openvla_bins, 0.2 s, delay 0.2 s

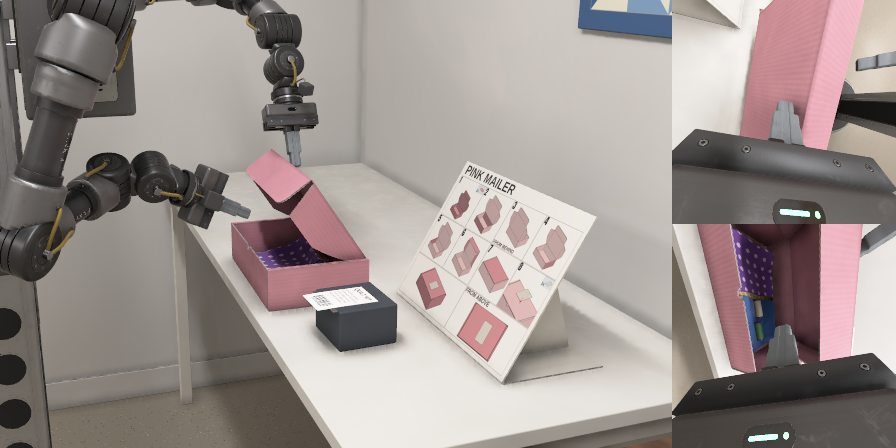R -183 -24 1655, 71 30 64, 38 -93 1, 0. L -86 -133 1780, 13 99 -12, -95 9 -30, 0. Base. Camera 1412, 1 -96 -29

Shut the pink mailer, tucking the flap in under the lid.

128 128 128 128 128 128 0 125 130 128 128 128 128 1 128 128 128
